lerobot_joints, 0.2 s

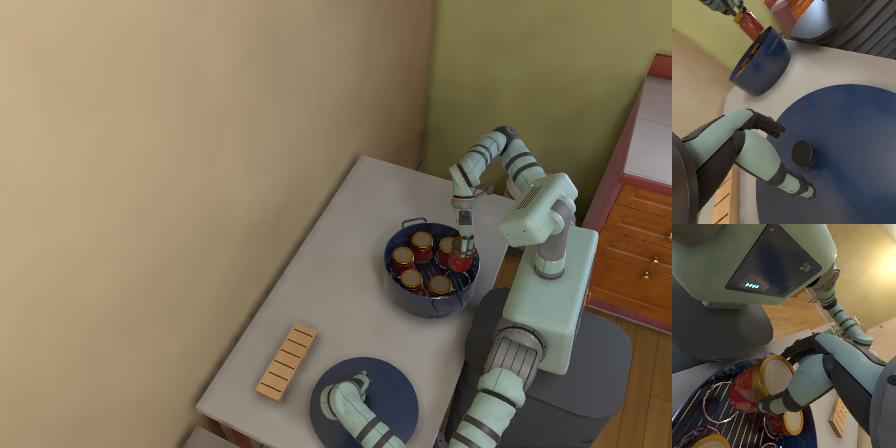R joints 77 70 -39 137 149 -85 -3, 277 -104 1059, 0 0 -100, -39 92 1, 57, tips 13 4 105, 19 73 105, 3 74 105. L joints 10 74 4 107 141 -101 -34, 380 366 910, 0 0 -100, -8 100 0, 78, tips 12 6 104, 18 -85 106, 3 -85 106. Torso joints 217. Base. Camera 105 937 2345, 32 -57 -76, -90 -44 -4
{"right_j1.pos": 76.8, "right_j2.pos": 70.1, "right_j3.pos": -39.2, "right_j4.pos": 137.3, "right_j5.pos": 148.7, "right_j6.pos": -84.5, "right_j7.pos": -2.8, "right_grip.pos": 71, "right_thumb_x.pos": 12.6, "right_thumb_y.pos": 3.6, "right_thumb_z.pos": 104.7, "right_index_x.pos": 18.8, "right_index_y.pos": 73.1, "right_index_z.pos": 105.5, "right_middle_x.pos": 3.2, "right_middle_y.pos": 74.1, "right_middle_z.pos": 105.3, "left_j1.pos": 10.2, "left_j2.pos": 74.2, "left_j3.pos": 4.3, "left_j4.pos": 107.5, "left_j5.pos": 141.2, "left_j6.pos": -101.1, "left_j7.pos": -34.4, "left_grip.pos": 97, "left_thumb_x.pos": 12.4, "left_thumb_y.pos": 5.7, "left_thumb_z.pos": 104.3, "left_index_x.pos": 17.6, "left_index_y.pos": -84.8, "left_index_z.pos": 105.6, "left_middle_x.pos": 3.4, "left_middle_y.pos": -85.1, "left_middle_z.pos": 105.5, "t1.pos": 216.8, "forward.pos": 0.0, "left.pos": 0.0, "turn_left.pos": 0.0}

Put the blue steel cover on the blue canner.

{"right_j1.pos": 77.0, "right_j2.pos": 70.1, "right_j3.pos": -39.1, "right_j4.pos": 137.3, "right_j5.pos": 148.9, "right_j6.pos": -84.6, "right_j7.pos": -2.8, "right_grip.pos": 52, "right_thumb_x.pos": 13.2, "right_thumb_y.pos": 29.6, "right_thumb_z.pos": 101.8, "right_index_x.pos": 17.7, "right_index_y.pos": 56.1, "right_index_z.pos": 104.2, "right_middle_x.pos": 3.7, "right_middle_y.pos": 64.7, "right_middle_z.pos": 104.1, "left_j1.pos": 10.2, "left_j2.pos": 74.2, "left_j3.pos": 4.2, "left_j4.pos": 107.5, "left_j5.pos": 141.2, "left_j6.pos": -101.1, "left_j7.pos": -34.4, "left_grip.pos": 97, "left_thumb_x.pos": 12.4, "left_thumb_y.pos": 6.5, "left_thumb_z.pos": 104.3, "left_index_x.pos": 17.5, "left_index_y.pos": -84.0, "left_index_z.pos": 105.3, "left_middle_x.pos": 3.3, "left_middle_y.pos": -84.9, "left_middle_z.pos": 105.5, "t1.pos": 216.9, "forward.pos": 0.0, "left.pos": 0.1, "turn_left.pos": 0.0}
